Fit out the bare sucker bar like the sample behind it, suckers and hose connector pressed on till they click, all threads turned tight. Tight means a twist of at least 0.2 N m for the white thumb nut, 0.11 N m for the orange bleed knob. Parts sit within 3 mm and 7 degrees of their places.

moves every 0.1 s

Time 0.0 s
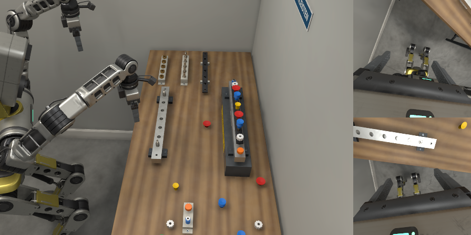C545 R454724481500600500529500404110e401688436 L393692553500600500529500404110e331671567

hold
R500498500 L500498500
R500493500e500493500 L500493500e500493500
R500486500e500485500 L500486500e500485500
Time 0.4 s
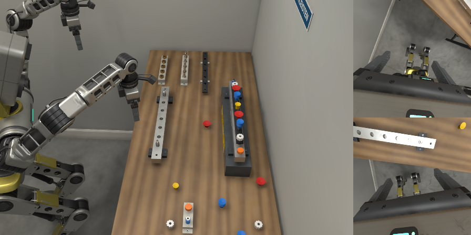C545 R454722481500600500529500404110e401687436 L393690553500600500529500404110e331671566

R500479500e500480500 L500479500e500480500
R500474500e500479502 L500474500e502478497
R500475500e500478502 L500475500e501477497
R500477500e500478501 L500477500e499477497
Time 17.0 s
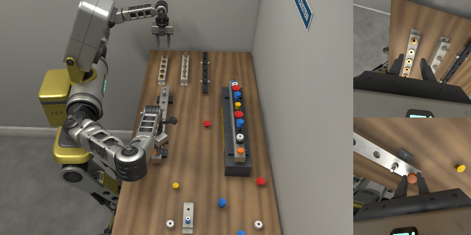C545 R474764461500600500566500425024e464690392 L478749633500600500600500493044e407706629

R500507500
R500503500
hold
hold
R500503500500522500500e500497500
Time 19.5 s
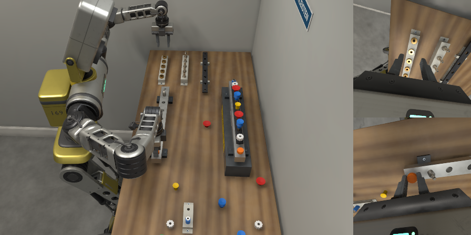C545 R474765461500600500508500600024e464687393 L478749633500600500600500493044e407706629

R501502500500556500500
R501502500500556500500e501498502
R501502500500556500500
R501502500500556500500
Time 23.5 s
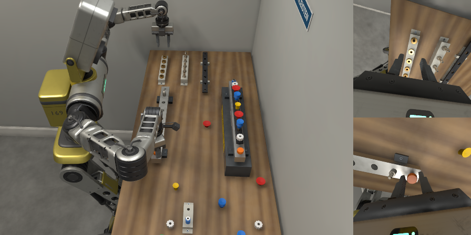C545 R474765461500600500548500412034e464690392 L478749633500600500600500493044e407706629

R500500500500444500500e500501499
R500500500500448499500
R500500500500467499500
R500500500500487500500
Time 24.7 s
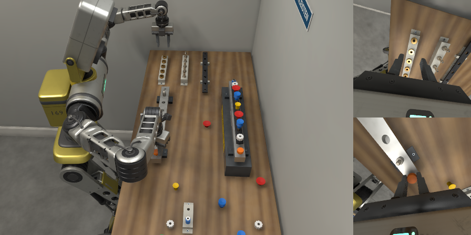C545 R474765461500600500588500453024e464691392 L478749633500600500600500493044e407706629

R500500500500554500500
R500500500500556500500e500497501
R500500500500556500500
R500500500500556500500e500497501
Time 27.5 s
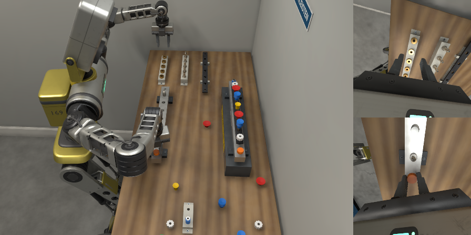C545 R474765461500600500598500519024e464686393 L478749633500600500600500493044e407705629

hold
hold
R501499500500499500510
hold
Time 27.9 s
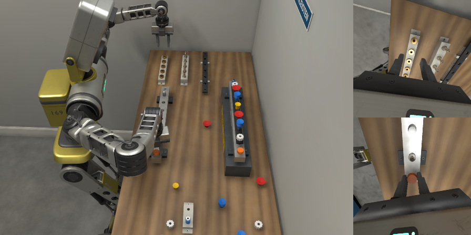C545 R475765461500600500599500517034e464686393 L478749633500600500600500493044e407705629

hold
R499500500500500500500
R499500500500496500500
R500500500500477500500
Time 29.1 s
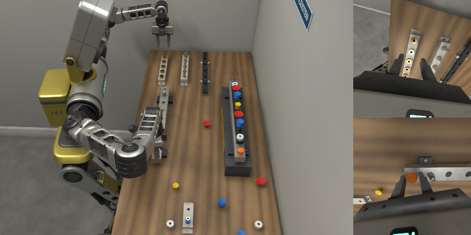C545 R475765461500600500475500597034e464688393 L478749633500600500600500493044e407705629

R500500500500444500500
R500500500500444500500e500501500
R500500500500444500500
R500499500500444500500
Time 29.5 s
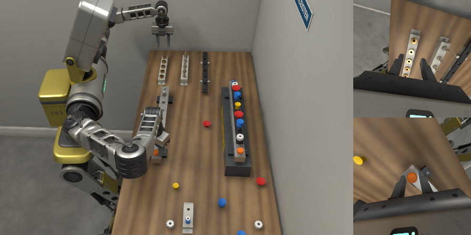C545 R474765461500600500412500547034e464688393 L478749633500600500600500493044e407705629

R500500500500444500500e500501500
R500500500500444500500
R500500500500444500500
R500500500500444500500e500501500
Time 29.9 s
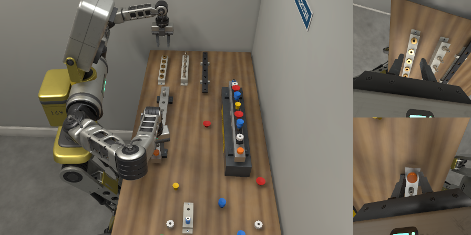C545 R474765461500600500406500467034e464689393 L478749633500600500600500493044e407705629

R500500500500444500500
R500500500500444500500
R500500500500445500500e500500500
R500500500500444500500
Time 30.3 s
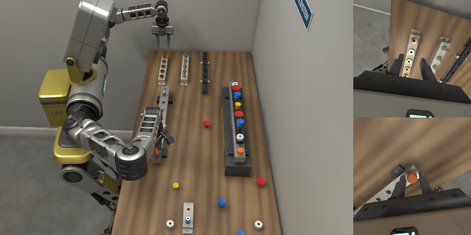C545 R474765461500600500459500409034e464690392 L478749633500600500600500493044e407706629

R500500500500444500500
R500500500500444500500e500501500 L500500500
R500500500500444500500
R500500500500444500500
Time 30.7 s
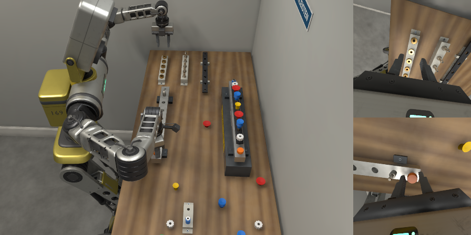C545 R474765461500600500540500408034e464690392 L478749633500600500600500493044e407706629

R500500500500444500500e500500500
R500500500500444500500
R500500500500448500500
R501500499500467500500
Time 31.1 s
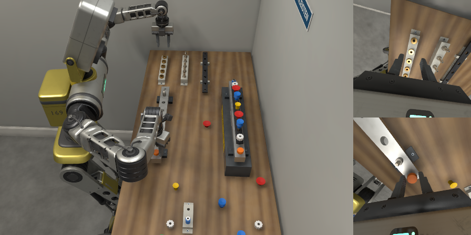C545 R474765461500600500592500461034e464691392 L478749633500600500600500493044e407705629

hold
hold
R499500501500500500466
hold
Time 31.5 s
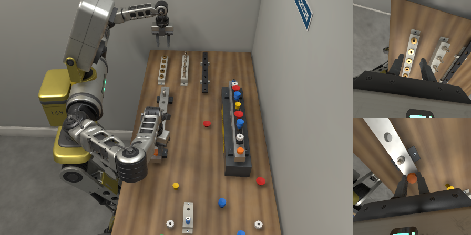C545 R474765461500600500594500466025e464691392 L478749633500600500600500493044e407705629

hold
hold
R501500500500504499500
R501500500500523500500e500496501
R501500500500544500500
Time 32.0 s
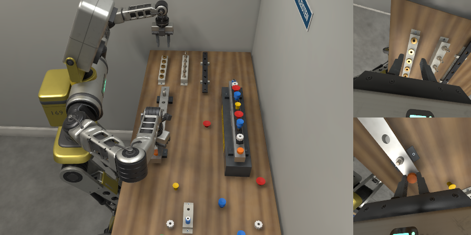C545 R474765461500600500588501453024e464691392 L478749633500600500600500493044e407705629

R501500500500554499500
R500500500500556500500e500499502
R500500500500555500500
R500500500500555500500
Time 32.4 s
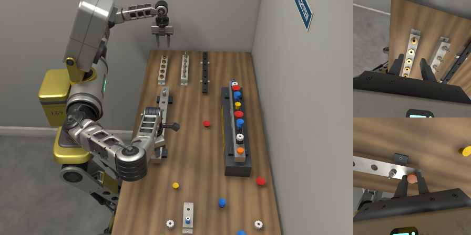C545 R474765461500600500528500404024e464690392 L478749633500600500600500493044e407706629

R500500500500556500500e500498501
R500500500500556500500
R500500500500556500500
R500500500500556500500e500497501
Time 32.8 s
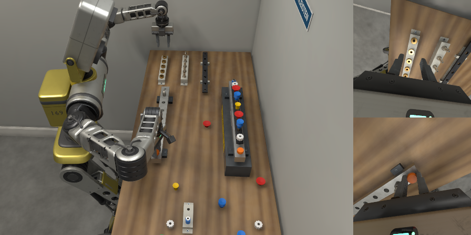C545 R474765461500600500449500414024e464690392 L478749633500600500600500493044e407706629

R500500500500556500500
R500500500500556500500
R501500500500556500500e501499502
R501500500500556500500
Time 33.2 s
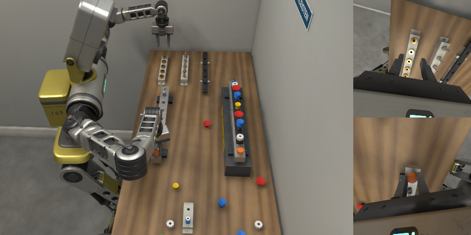C545 R474765461500600500402500479024e464689393 L478749633500600500600500493044e407706629

R501500500500556500500e500497501
R501500500500556500500
R501500500500556500500
R501500500500556500500e500497500
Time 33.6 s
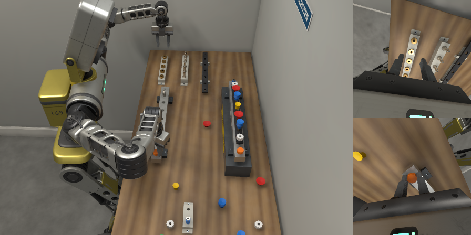C545 R474765461500600500418500557024e464689393 L478749633500600500600500493044e407706629

R501499500500556500500
R501499500501556500500
R501499500501556500500e499498501
R501499500500556500500
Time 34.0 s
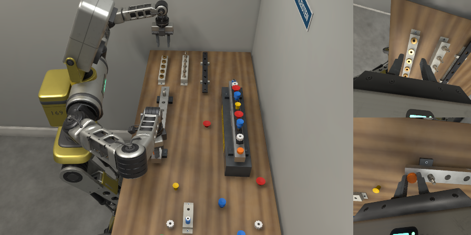C545 R474765461500600500486500599024e464688393 L478749633500600500600500493044e407706629

R501499500500556500500
R501499500500556500500e499497500
R501499500500556500500
R501499500500556499500
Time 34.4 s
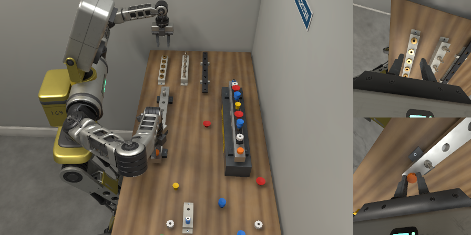C545 R474765461500600500563500578024e464687393 L478749633500600500600500493044e407706629

R501499500500556499500e500497501
R501499500500552500500
R501499500500533500500
R501499500500513499500
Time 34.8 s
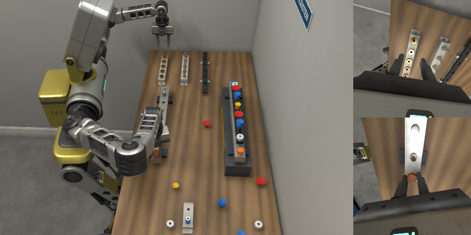C545 R474765461500600500598500520024e464686394 L478749633500600500600500493044e407705629

hold
hold
R501499500500499500510
hold
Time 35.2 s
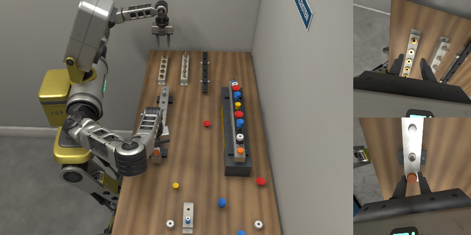C545 R475765461500600500598500518034e464686394 L478749633500600500600500493044e407705629

R500500500500496500500
R499500500500477499500
R499500500500457499500e499499499
R500500500500446500500
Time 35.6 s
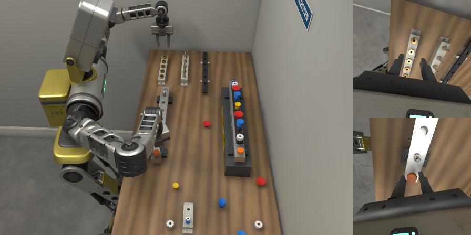C545 R474765461500600500588500548034e464686393 L478749633500600500600500493044e407706629

R500500500500444500500
R500500500500444500500e500501500
R500500500500444500500
R500500500500444500500
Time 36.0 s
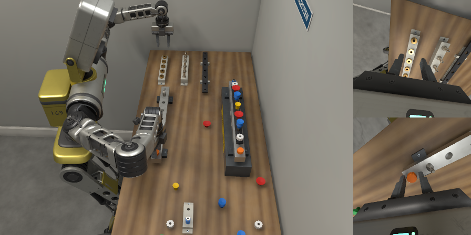C545 R475765461500600500524500597034e464687393 L478749633500600500600500493044e407706629

R500500500500444500500e500501500
R500500500500444500500
R500500500500445500500
R500500500500445500500e500500499
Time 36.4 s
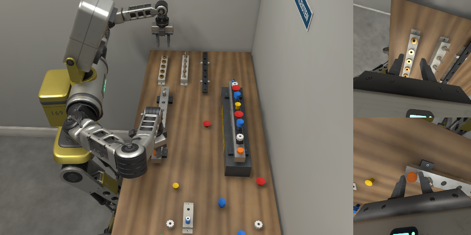C545 R475765461500600500446500584034e464688393 L478749633500600500600500493044e407706629

R500500500500444500500
R500500500500444500500
R500500500500444500500
R500500500500444500500e500500500
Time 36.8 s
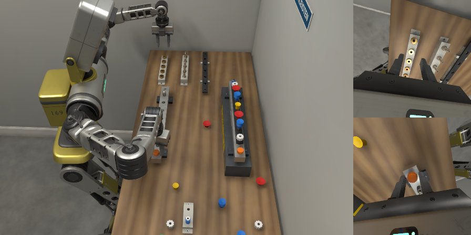C545 R475765461500600500402500518034e464689393 L478749633500600500600500493044e407706629

R500500500500444500500
R500500500500444500500
R500500500500444500500e500500499
R500500500500444500500
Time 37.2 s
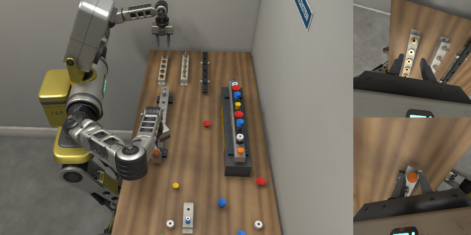C545 R475765461500600500420500440034e464689393 L478749633500600500600500493044e407706629

R500500500500444500500
R500500500500444500500e500501500
R500500500500444500500
R500500500500444500500
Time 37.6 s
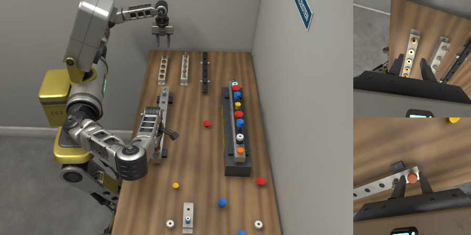C545 R474765461500600500490500400034e464690392 L478749633500600500600500493044e407706629

R500500499500445500500e499500499
R500500499500445500500
R500500500500444500500
R500500500500444500500e500499501
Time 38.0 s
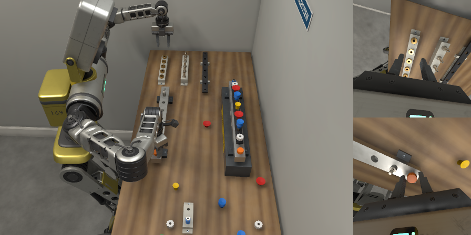C545 R474765461500600500566500425034e464691392 L478749633500600500600500493044e407706629

R500500500500448500500
R500500500500467500500
R500500500500487500500
hold
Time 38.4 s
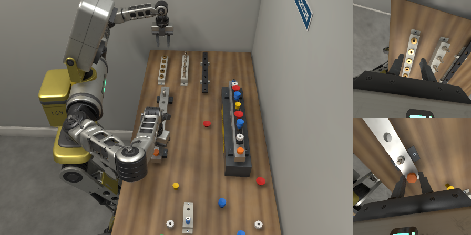C545 R474765461500600500594500466034e464690392 L478749633500600500600500493044e407706629

R500500500500500500466
hold
hold
hold
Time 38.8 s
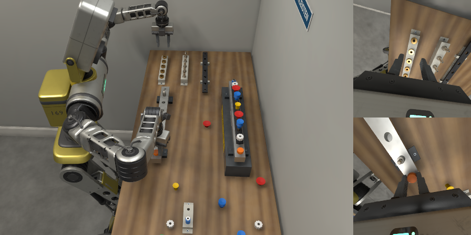C545 R474765461500600500594500466024e464690392 L478749633500600500600500493044e407706629

R501500500500504500500
R501500500500523500500
R501500500500544500500
R501500500500554500500e500497501
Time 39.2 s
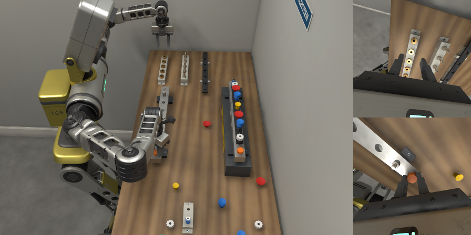C545 R474765461500600500572500430024e464691392 L478749633500600500600500493044e407706629

R501500500500556500500
R501500500500556500500
R501500500500556500500
R501500500500557500500e500497501
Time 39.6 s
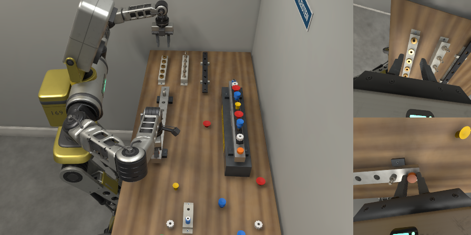C545 R474765461500600500498500400024e464690392 L478749633500600500600500493044e407706629

R501500500500557500500
R501500500500556500500
R501500500500556500500e500498501
R501500500500556500500
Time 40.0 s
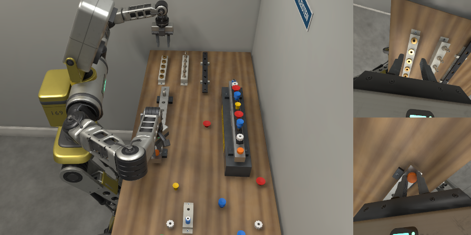C545 R474765461500600500425500434024e464689392 L478749633500600500600500493044e407706629

R501500500500556500500
R501500500500556500500e500496500
R501500500500556500500
R501500500500556500500
